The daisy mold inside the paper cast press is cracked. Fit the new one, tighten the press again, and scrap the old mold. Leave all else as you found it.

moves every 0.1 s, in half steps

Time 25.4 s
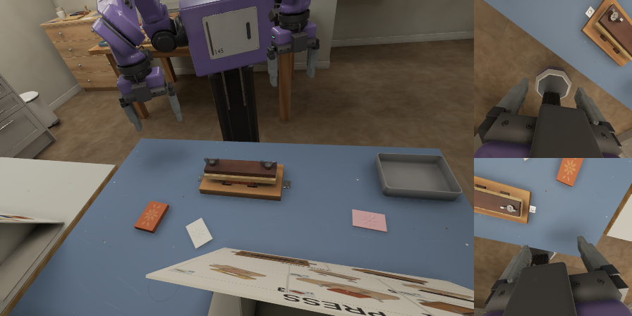C544 R437584374500600500402500478094e421498450 L525579400500600500402500478094e546498477

hold
B505500495
B518500482
R499502497 B534499465
B546498453
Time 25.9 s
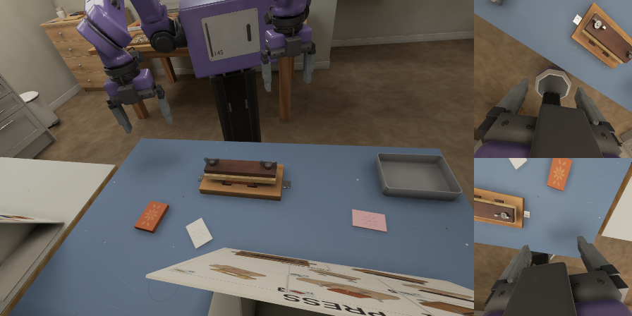C544 R429584369500600499401500485094e419498446 L519579388500600499401500485094e545498466

L495506487 B551498448
R495504496 B549498451
B540498459
R500494509 B525499474
L502496510
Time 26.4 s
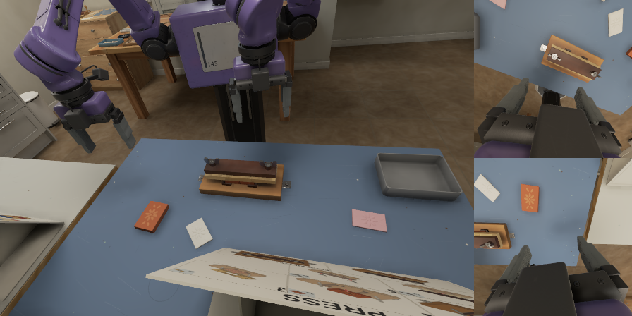C544 R410585355500600501400500500094e412498434 L502580361500600501400500500094e539498434

R506494507 L507496510
R507494505
hold
hold
hold
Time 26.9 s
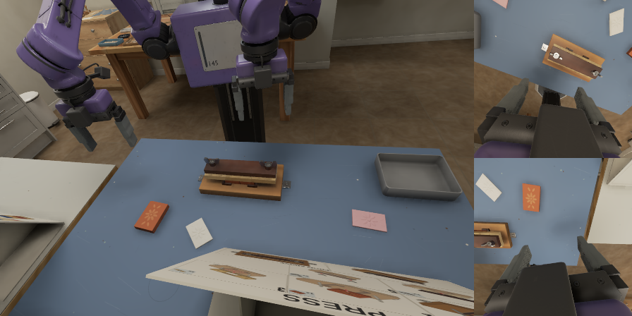C544 R411585356500600500400500499094e412498434 L503579363500600500400500499094e540498434

hold
hold
R501498503
hold
hold
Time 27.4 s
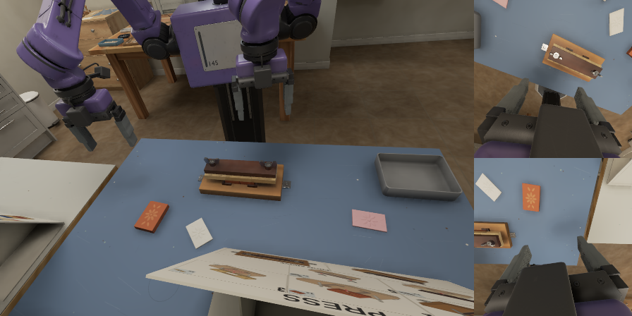C544 R411584356500600500400500499094e412498434 L504579363500600500400500499094e540498434

hold
R519502502500488500460 L501506498500514500460
R540508502500476500460 L501512494500530500460
R571516503500456500460 L500524485500556500460
R594520504500440500482 L499534478500576500482
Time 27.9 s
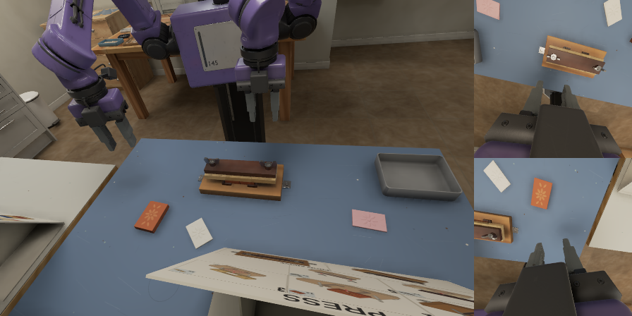C544 R419586357500600500402500482036e413498434 L503582361500600500402500522036e541499432

R613524506500430500500 L499540473500592500500
R621526507500424500500 L499544473500600500500
R623526508500422500500 L499544471499602502500
R623526508500422500500 L499546473499604502500
R623526508500424500500 L500546476500604500500e534548452
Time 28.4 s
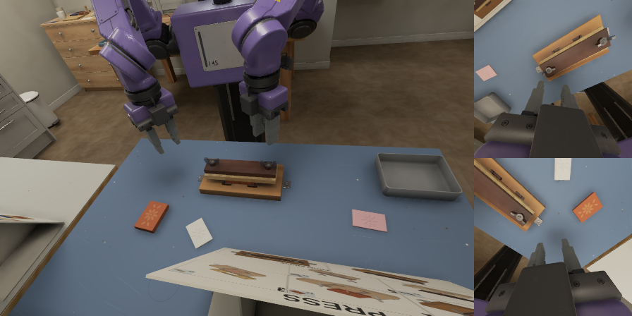C544 R446592358499600500428499430036e418500430 L503592355500600500445499583036e548508421

R619526507501426498500 L498546479498604499500e533550455
R604530506501430498500 L500546485498600499500
R587534505499434497500 L499544488497594501500
R557542503499446497500 L499536493499576502500
R531544503498456499500 L499526497500556500500
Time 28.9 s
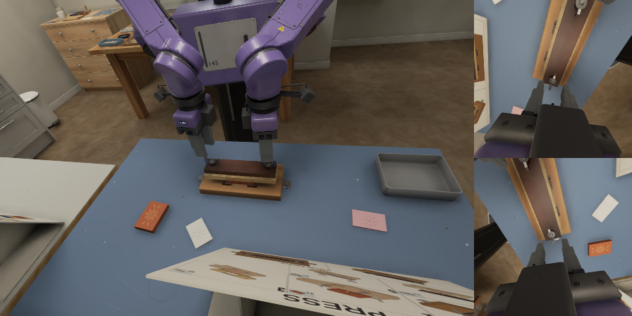C544 R466599360500600500471500404036e424505422 L503601352500600500512500599036e555518412

R513532501500474500500 L498514499500530500500
hold
L499502502
L502500501500500500500
L502500501
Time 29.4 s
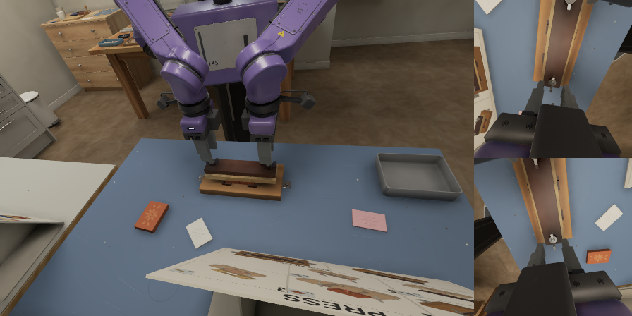C544 R467602360500600500479500402036e424507420 L503602352500600500521500598036e556520411

R500504500 L500504500
R500520500 L503520499
R500540500 L503538499500502500500
R501550498 L503548499
R501548498 L501548498
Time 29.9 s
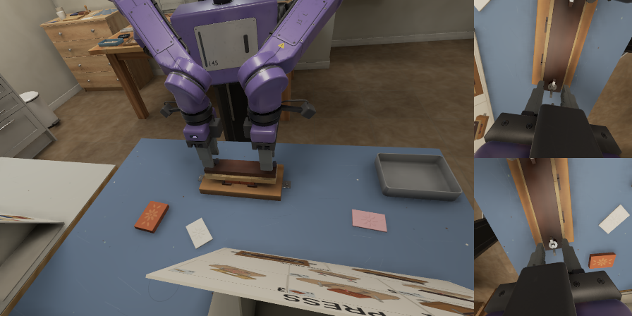C544 R467609360500600500478500402036e426509418 L503609352500600500522500598036e555522410

R500530500 L502532501
R499514502 L502516501
hold
R500500500498500499464 L500500500498500499464
hold
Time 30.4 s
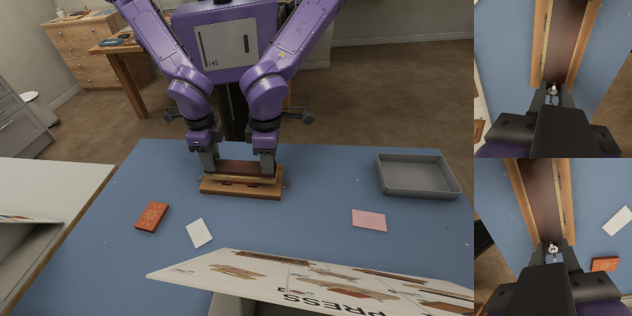C544 R467612360500600500478500402034e426511417 L504612352500600500522500598027e555523409

L498500499500500500500
R498500499500500500500 L499500502
R498500499500492500500 L499500502500492500500
R498500499500458500500 L499500502500456500500e491490505
R498500499500416500500 L499500502500416500500
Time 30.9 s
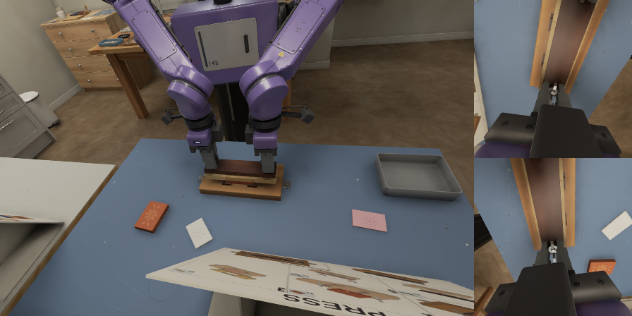C544 R467612360500600500492500400017e425511417 L503612352500600500508500600017e554522409

R500500500500386500500 L499500502500388500500
R500500500500378500500 L500500500500376500500
R500500500500376500500 L500500500502374501500
R500500500500380500530 L500500500500380500530e458476516
R500500500500416500500 L500500500500416500500
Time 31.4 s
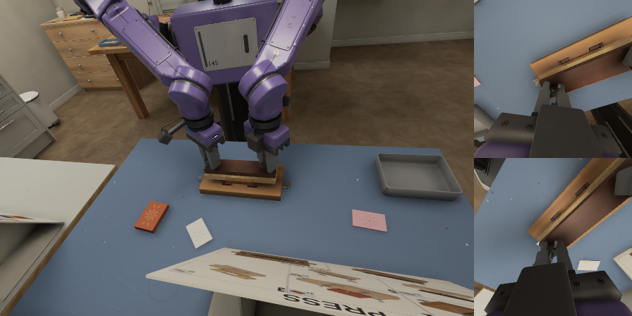C544 R467612360500600500574500432034e415516412 L503612352500600500427500568030e545516413

R500500500500458500500
L502498501500486500500
R501498503 L502498505
R502496521 L503494523
R501492542 L501492542
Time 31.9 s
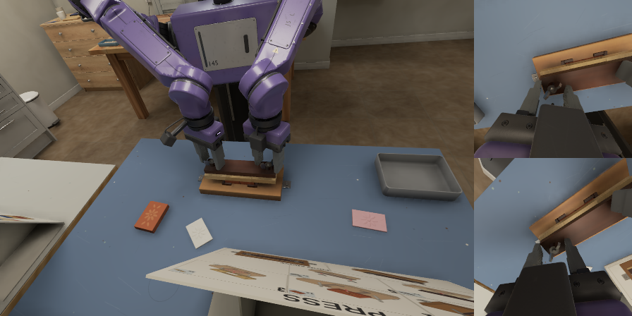C544 R467612361500600500580500441046e413517411 L504612354500600500419500559046e544515414

R495492552 L494490550
R485494550 L485494550
R471498537 L469498536
R460500522 L460500522
R454500500 L454500500
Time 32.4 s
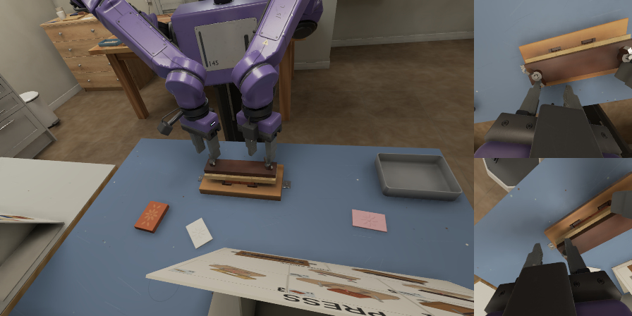C544 R462611369500600500581500441047e408512416 L499611362500600499419501559046e542510418

R455500478e469514497 L454498480
R459500460 L460500463
R468502453 L468500453
R485502450 L487502451
R507500455500500500500 L509500454
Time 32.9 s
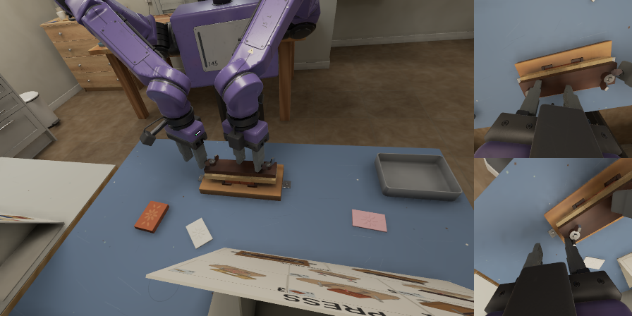C544 R455611361500600500580500441046e403516414 L492611354501600500420500559046e536515414

R530498467 L530500467
R543498482 L544500480
R545500502 L546500500
R545500522 L547502523
R542500538 L543500541
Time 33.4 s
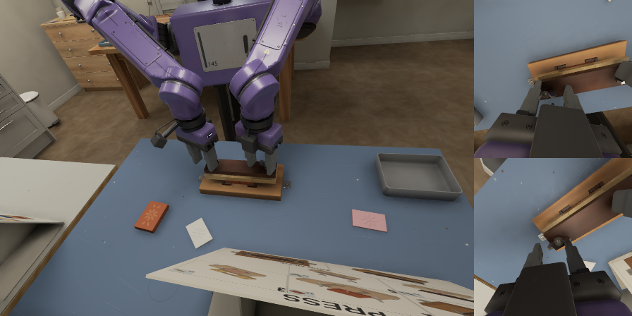C544 R463611360500600500580500441046e410517412 L500611352500600500420500559046e541515413

R536498548 L536498548
R515498550 L515498550
R491498546 L491500544e506482516
R468500532 L468500532
R457500518 L456500520
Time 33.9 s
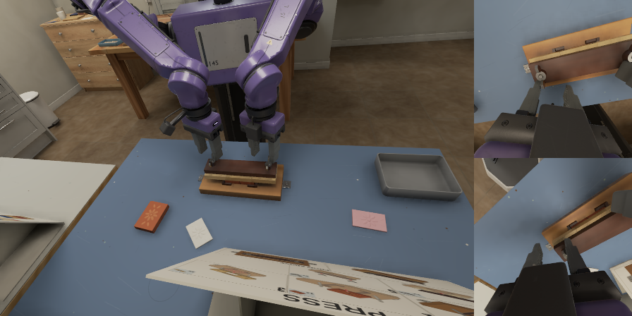C544 R464611369500600499581500441047e409513415 L501611361500600499419501559046e544510418

R455500498 L454500500
R457500479 L454500480
R458500462 L458500462
R466502452 L466500452
R485502450 L487500451
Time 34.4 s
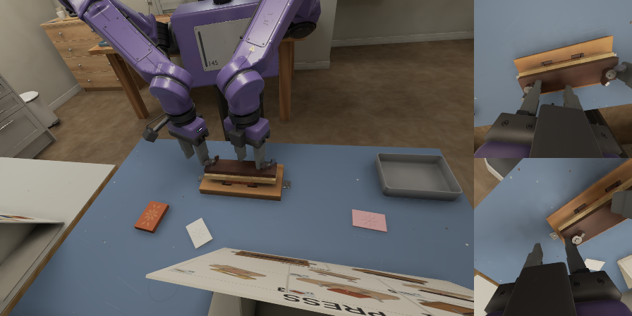C544 R456611365500600500581500441046e404514415 L493611357501600500419501559046e537514414

R509502456 L509500456
R532500468 L530500467
R543498482 L544500480
R548500501 L548500501
R542500518 L546502520
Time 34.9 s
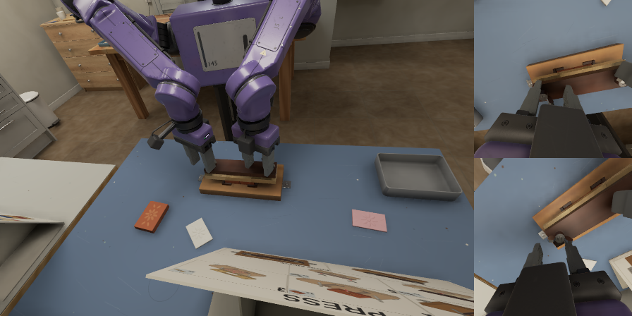C544 R462611358500600500580500441046e409517412 L498611351500600500420500559045e540517412

R531500524 L531500524
hold
hold
R499500502 L499500502
hold
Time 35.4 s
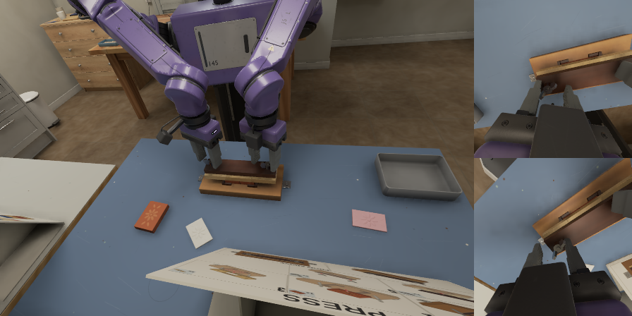C544 R465611361500600500581500441046e411516412 L502611353500600500419500559046e542514414

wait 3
R499498502
hold
hold
R510498517 L510500517
R517498531 L517500531
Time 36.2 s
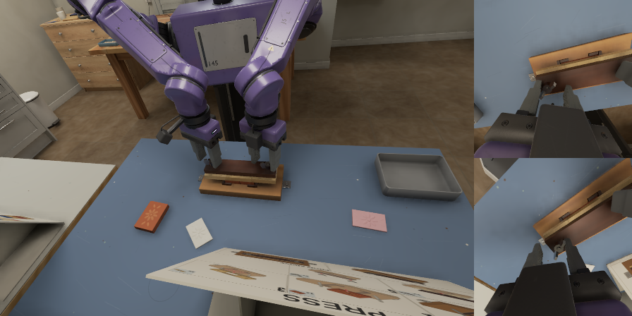C544 R465611362500600500580500441046e411516413 L502611355500600500419500559046e543514415

R511498544 L509498543
R493498545 L493496545
R472500534e468488519 L471498535
R458500521 L458500521
R452500499 L452500499
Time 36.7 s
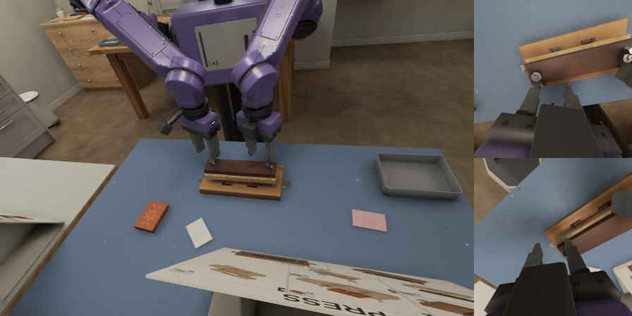C544 R462611370500600500581500441046e407513416 L499611362500600499419501559046e542510418

R455500478 L455500478
R462500462 L461500463
R468502453 L467500455
R485502450 L486500452
R507502455 L508500453
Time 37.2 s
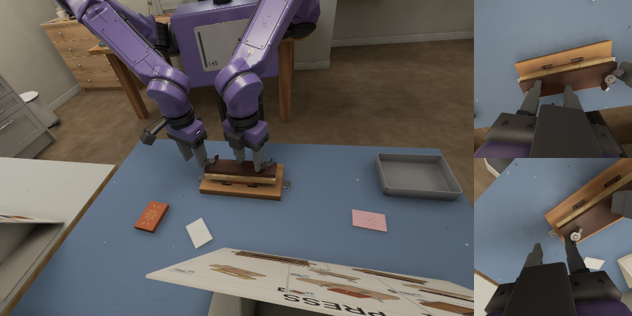C544 R455611361500600500581500441046e404515415 L492611354501600500419500559046e536515414

R530498467 L531500465
R544498480 L544500480
R548498501 L546500500e536492503
R545500522 L547502523e538480512
R541500540 L543500541
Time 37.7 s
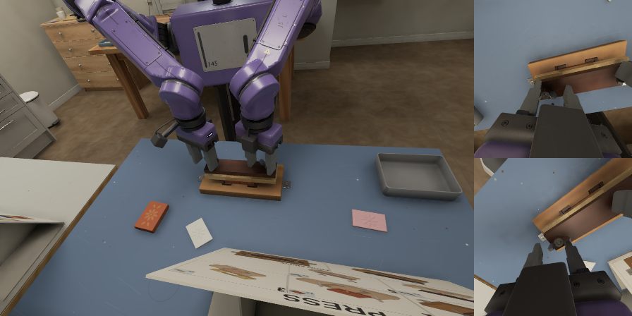C544 R463611360500600500580500441046e410517412 L500611352500600500419500559046e541516413

R536498548 L536498548
R517498551 L515498550
R491498544 L491498544
R468500532 L468500532
R455500517 L456500520
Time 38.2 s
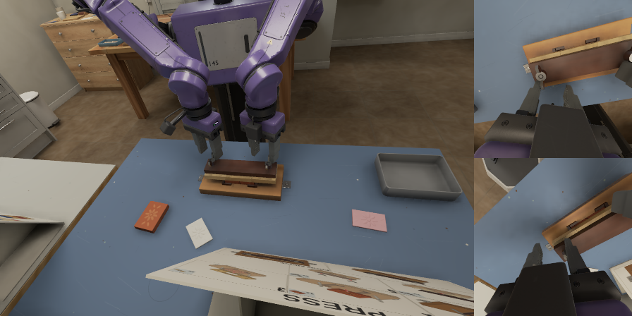C544 R464611369500600499581500441047e410513415 L501611361500600499419501559046e544510418

R452500499 L452500499
R455500478 L454500480
R460500461 L460500463
R468502453 L467500455
R485502450 L487500451
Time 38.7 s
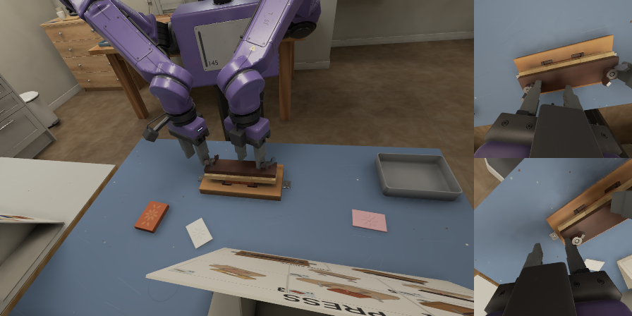C544 R456611363500600500581500441046e404514416 L492611356500600500419500559046e537514415

R507502455 L508500453
R530498467 L531500465
R543498482 L544500480
R548498501e524504491 L546500500
R545500517 L546502520
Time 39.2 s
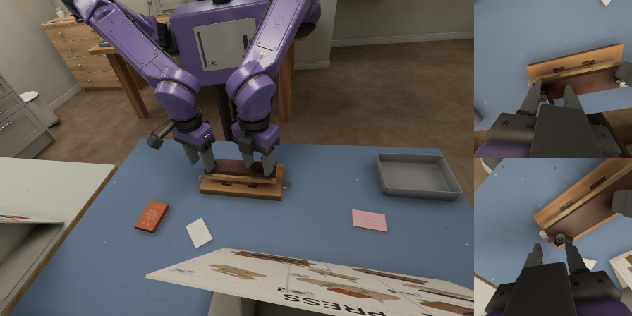C544 R460611358500600500580500441046e409517412 L497611350500600500420500559046e540517412

R540500518 L539500520
R534498508 L534498508
R521498496 L519498495
R507500494 L505502493
hold
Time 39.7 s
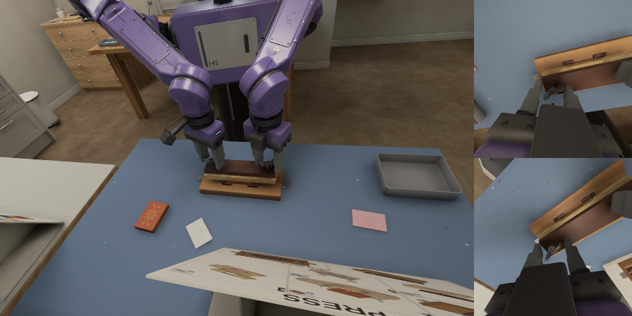C544 R467611360500600500581500441046e413517411 L504611352500600500419500559046e543515414

R497500501500500500460 L497498501500500500460
R499498502500500500460 L499498502500500500460
R501500503500500500460 L502498501500500500475
R500500500500500500484
hold
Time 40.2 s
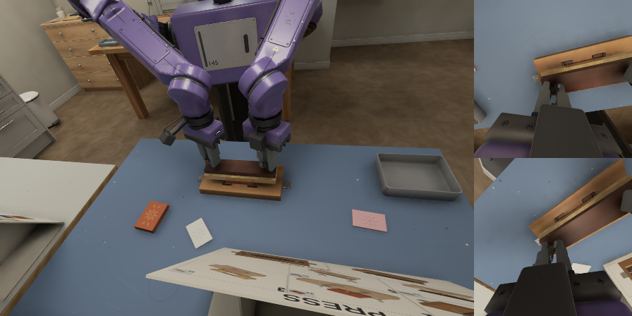C544 R467610360500600500581500441016e412517411 L503611352500600500419500559016e543515414

R498496499 L500494500
R500492500 L500490500
R500490500
hold
hold
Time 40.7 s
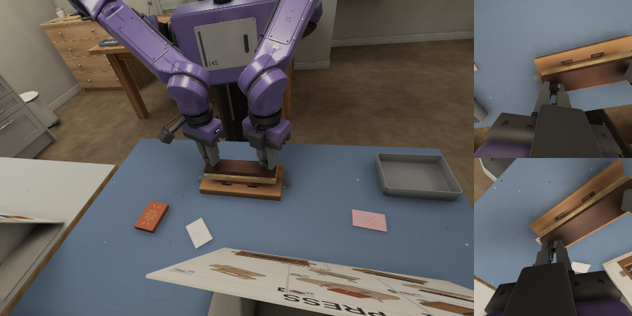C544 R467609360500600500581500441016e412517412 L504609352500600500419500559016e543514414

hold
R500482500 L500484500
R499466502 L501468503
R497460516 L513460506
R494470534 L527466512
R486484562 L552482521e545482522
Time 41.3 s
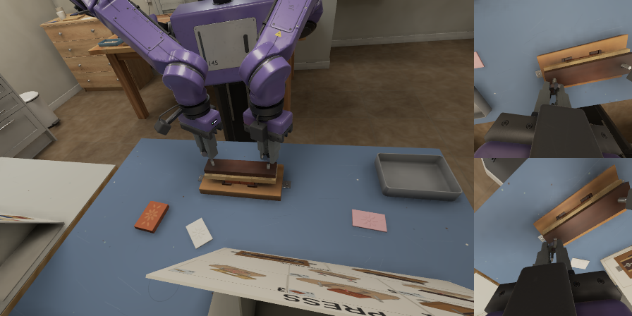C544 R466604362500600500581500441016e411513415 L505604353500600500419500559016e545511417

R480496585 L573496528
R476510605 L590514535
R476522610 L593528537
R478552595 L578556532
R483580569 L554582521
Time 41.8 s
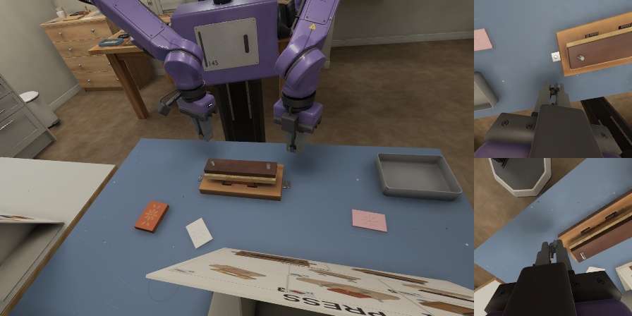C544 R461607383500600499580500441016e404506424 L523608360500600499419500559016e558508422

R489600539 L531598509
R495602515 L513598501
R498582504 L503578499
R499558502 L499554502
R499530502 L499526502
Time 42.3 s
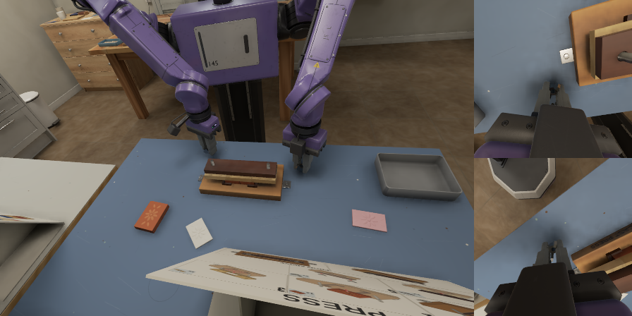C544 R460626387500600500581501441016e410511417 L527627361500600500419500559016e557515415

L499510502
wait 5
R500502500
hold
hold
R500502500500500500520 L500500500500500500520
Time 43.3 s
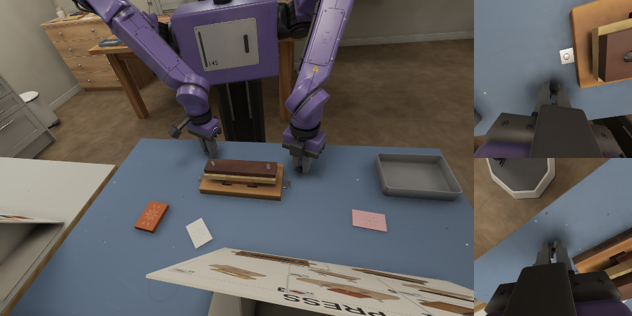C544 R460628388500600500581500441016e410511417 L527628361500600500419500559016e557516415

hold
hold
hold
R500490500 L500490500e510498502
R500476500e481494509 L500472500
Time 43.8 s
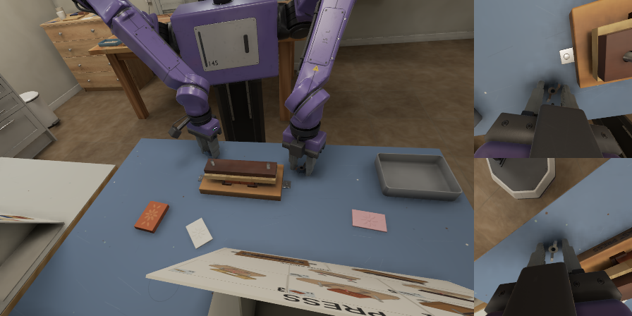C544 R460627388500600500581500441036e410511417 L527627361500600500419500559036e557515415

R500454500500512500500e479482523 L500444500500510500500
R500434500500534500500 L499416502500526500500
R497424501500558500500 L488402501500548500540
R492426503500574500500 L470402498500564500500
R484438506500584500538 L443424495500574500500
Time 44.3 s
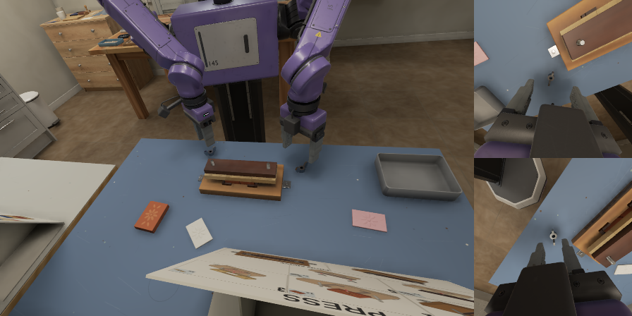C544 R459613388500600499555500416036e408504425 L524609361500600499441500580076e562511421

R473450506500588500500 L417454490501574498500
R462460507501588498500 L394482488501572498500
R449470511503588499500 L382496485500572500500
R447480512502578501500 L375502487502572501500
R454488510502564501500 L377504487500570500500e438542453
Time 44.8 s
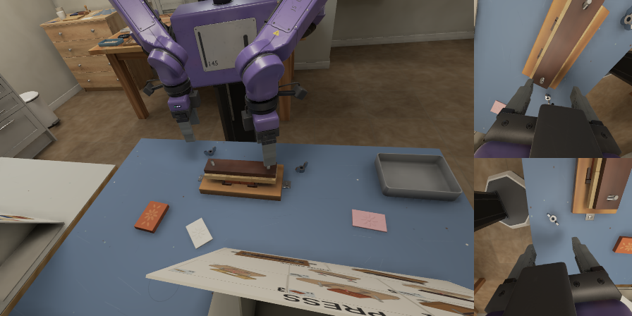C544 R451606390500600500498500400074e409496438 L503605358501600500488500599076e554515415

R469492506500542500500 L391504489499560502500
R483496504500522500500 L414504491499548502500
L444502493499532502500
L471502496
hold
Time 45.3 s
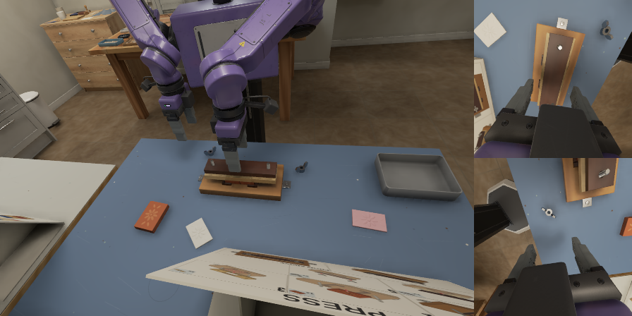C544 R447605390500600500478500402074e409495442 L485605356500600500522500598076e544521409

hold
hold
hold
L500514500
L500532500
L500554500
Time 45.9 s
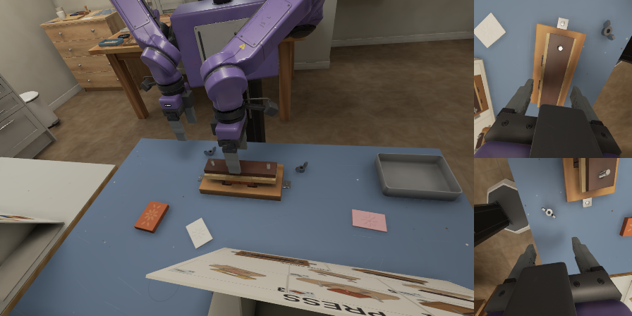C544 R447605391500600500479500402074e409495442 L485608356500600500522500598076e544522408

L500564500
L500558500
L500544500
L500524500
hold
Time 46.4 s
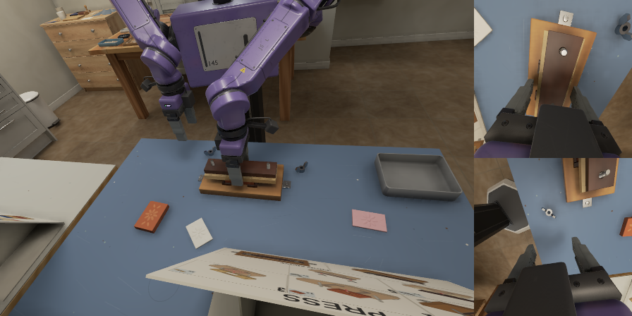C544 R447605390500600500479500402074e409495442 L485619356500600500522500598076e542527406

hold
L500500500500500500460
L500500500500500500460
L500500500500500500460
L500500500500500500490
L500500500500500500490
L500500500500500500490
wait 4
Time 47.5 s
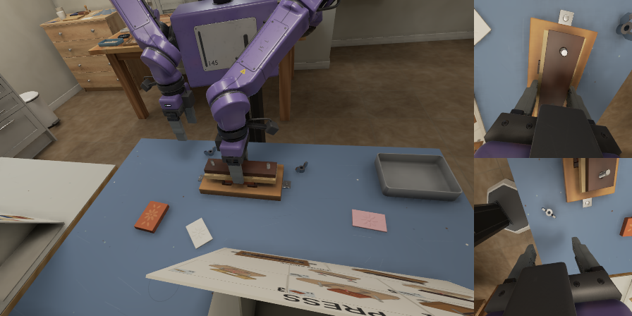C544 R447605390500600500479500402074e409495442 L485619356500600500522500598057e542527405

L500482500
L500466500
L500446500
R503500499 L501436503
R514500489 L502432501e513478515
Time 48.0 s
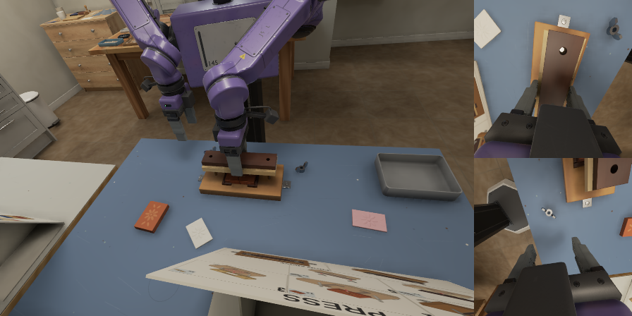C544 R447605390500600500479500402074e409495442 L485610356500600500522500598057e543523408

R528500475 L506436501
R549500454 L522454494
R568502436 L542470490
R584502423 L568486484
R591502418 L592494479
